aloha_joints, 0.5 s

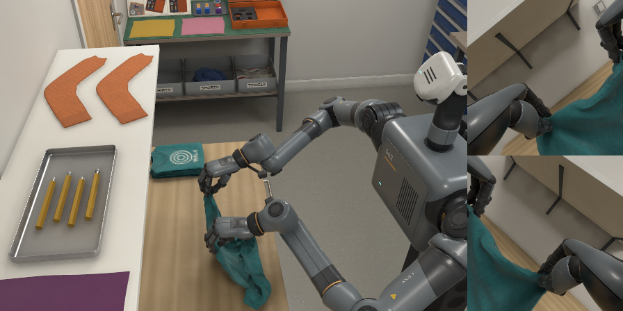R joints -1 64 -19 123 10 -42 57, 585 -300 236, 43 2 -90, 90 5 43, 0, tips 16 38 124, 24 51 125, 6 52 125, -13 47 121. L joints 53 28 -71 102 -3 -70 81, 604 -89 236, 42 -10 -90, -88 19 -43, 1, tips 17 -36 124, 24 -54 126, 6 -54 126, -13 -48 121. Torso joints 735. Base. Camera 732 770 1273, -16 -75 -64, -97 22 -2
[0.924, 0.489, -1.240, 1.784, -0.051, -1.217, 1.411, 0.01, 0.017, -0.036, 0.124, 0.024, -0.054, 0.126, 0.006, -0.054, 0.126, -0.013, -0.048, 0.121, -0.015, 1.118, -0.330, 2.142, 0.168, -0.731, 0.997, 0.00, 0.016, 0.038, 0.124, 0.024, 0.051, 0.125, 0.006, 0.052, 0.125, -0.013, 0.047, 0.121, 0.735, 0.000, 0.000, 0.000]

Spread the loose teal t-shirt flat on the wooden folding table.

[0.996, 0.504, -1.208, 1.890, -0.153, -1.285, 1.419, 0.00, 0.022, -0.078, 0.102, 0.022, -0.028, 0.113, 0.006, -0.040, 0.118, -0.013, -0.048, 0.121, -0.166, 1.149, -0.085, 2.276, 0.098, -0.703, 1.065, 0.00, 0.023, 0.076, 0.103, 0.022, 0.026, 0.112, 0.006, 0.039, 0.118, -0.013, 0.048, 0.120, 0.734, 0.000, 0.000, 0.000]
